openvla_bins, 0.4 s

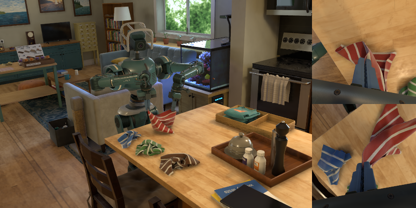R -51 25 1914, 6 90 44, 96 -17 22, 3. L 112 35 2042, -16 95 28, 14 30 -94, 2. Base. Camera 843, -5 -94 -33

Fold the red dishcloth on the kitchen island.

137 107 130 150 169 151 12 141 95 130 126 103 133 0 128 128 128
